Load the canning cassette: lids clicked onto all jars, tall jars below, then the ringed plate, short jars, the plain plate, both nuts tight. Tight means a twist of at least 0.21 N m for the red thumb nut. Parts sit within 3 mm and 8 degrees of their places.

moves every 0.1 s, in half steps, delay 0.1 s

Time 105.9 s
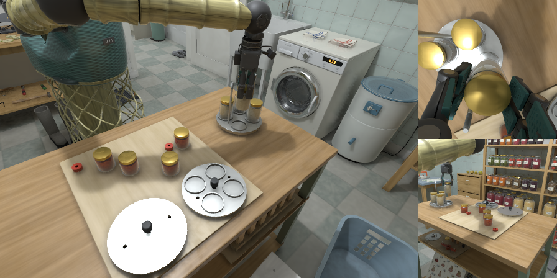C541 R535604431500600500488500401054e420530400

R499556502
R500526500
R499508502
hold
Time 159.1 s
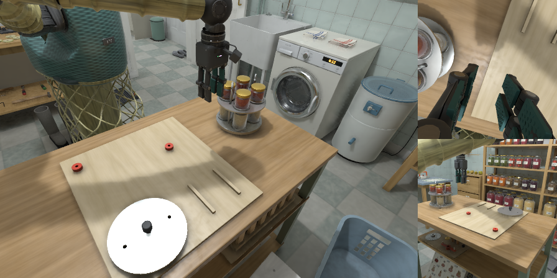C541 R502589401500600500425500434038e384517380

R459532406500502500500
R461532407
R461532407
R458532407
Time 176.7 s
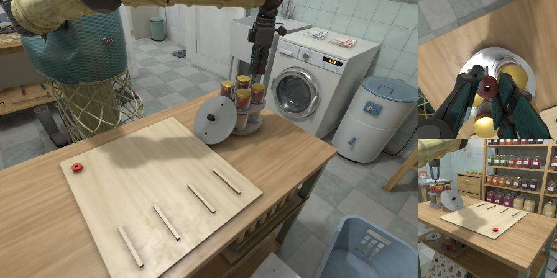C541 R548588454500600500498500400025e433523419

R500516500
R500500500
hold
hold
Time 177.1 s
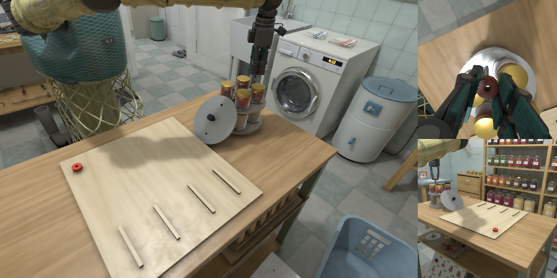C541 R548587454500600500498500400025e433523419

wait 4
R502502501
hold
R500504500
R500504500
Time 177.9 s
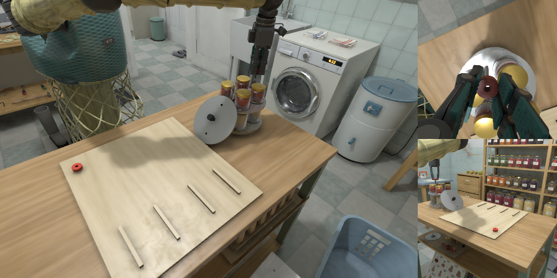C541 R548588454500600500498500400025e433523419

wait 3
R499504502
hold
R502504501
hold
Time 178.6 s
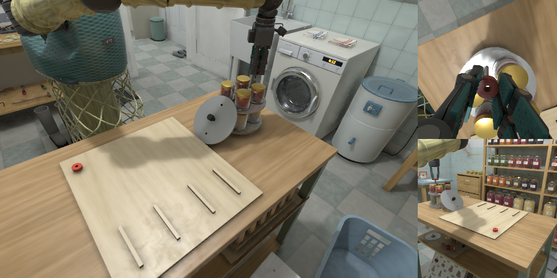C541 R548588454500600500499500400025e433523419

hold
R500502500
hold
R500504500
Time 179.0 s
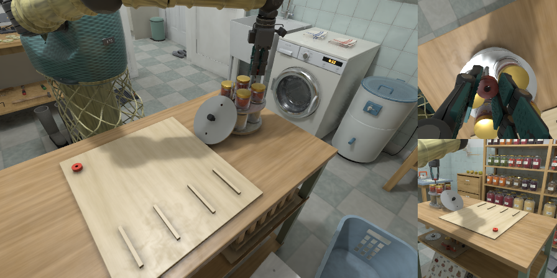C541 R548588454500600500499500400025e433524419

R500504500
R500504500
R500504500
R500504500502500501500
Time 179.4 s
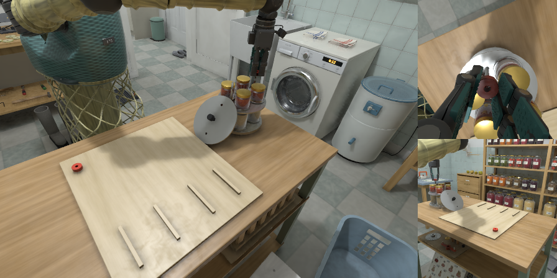C541 R548589454500600500499500400025e433524419

R500504500
R500504500
R499504502
R499504502
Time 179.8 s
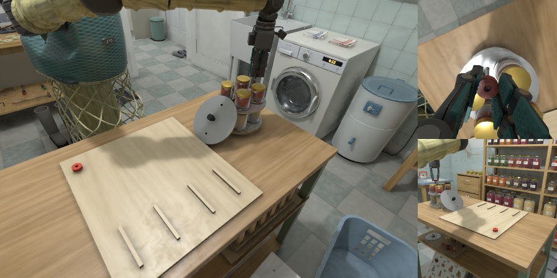C541 R548590454499600501499501400025e434525419

R500504500
R500504500
hold
R500502500
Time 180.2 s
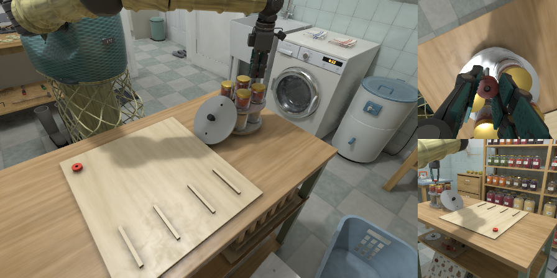C541 R548591454500600501499501400025e434525419

R500504500
hold
R500504500
R498504499
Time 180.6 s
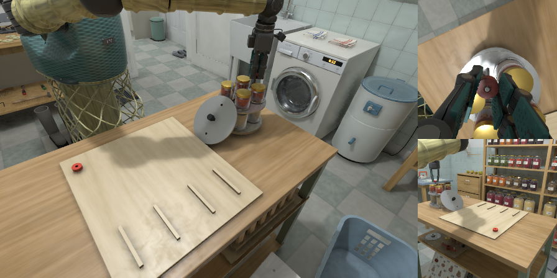C541 R548592454500600501499501400025e434526418

hold
R500506500
hold
hold
hold
hold
R500504500
R500500500
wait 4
R500502500500542500500
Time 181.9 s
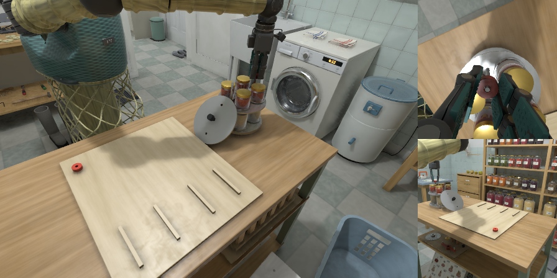C541 R548592454500600501499501400025e434526418

R500502500500586500500
R500502500499602502500
R500502500500604503500
R500504500502606501500
